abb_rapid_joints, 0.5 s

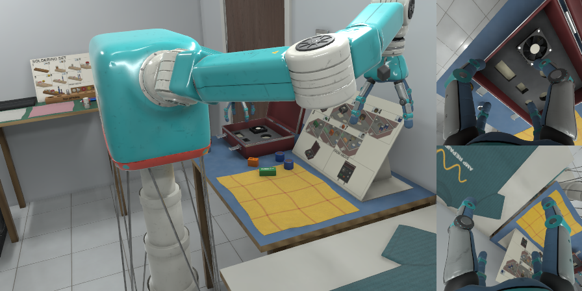R joints 67 81 -48 99 -82 103 125, 439 -416 344, 0 0 -100, 0 100 0, 126, tips 0 -73 123, 72 0 123, 0 72 123, -72 0 123. L joints 52 75 -68 101 -100 70 43, 437 404 112, 5 0 -100, 100 7 5, 103, tips 0 58 123, 58 0 123, 0 -59 123, -59 0 123. Torso joints 525. Base. Camera -145 -1058 620, 29 88 -37, 94 -34 -7
T_ROB_R: MoveAbsJ [66.6,81.3,-47.6,99.3,-82.2,102.8,124.6], vmax, fine, tool0;
T_ROB_R: g_MoveTo 126.1;
T_ROB_R: Set_thumb [0.0,-72.6,123.2];
T_ROB_R: Set_index [72.4,0.0,123.3];
T_ROB_R: Set_middle [0.0,72.4,123.3];
T_ROB_R: Set_ring [-72.4,0.0,123.3];
T_ROB_L: MoveAbsJ [52.2,74.9,-68.2,101.2,-99.5,69.6,42.5], vmax, fine, tool0;
T_ROB_L: g_MoveTo 103.4;
T_ROB_L: Set_thumb [0.0,58.1,122.9];
T_ROB_L: Set_index [57.6,0.0,123.3];
T_ROB_L: Set_middle [0.0,-58.7,123.3];
T_ROB_L: Set_ring [-58.8,0.0,123.4];
Set_torso [524.6];
Set_base [0.0,0.0,0.0];

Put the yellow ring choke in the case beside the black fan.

T_ROB_L: MoveAbsJ [42.8,90.5,-69.6,118.9,-100.6,61.9,60.0], vmax, fine, tool0;
T_ROB_L: g_MoveTo 72.4;
T_ROB_L: Set_thumb [0.0,45.9,123.1];
T_ROB_L: Set_index [39.7,0.0,123.4];
T_ROB_L: Set_middle [0.0,-38.0,123.4];
T_ROB_L: Set_ring [-38.2,0.0,123.4];
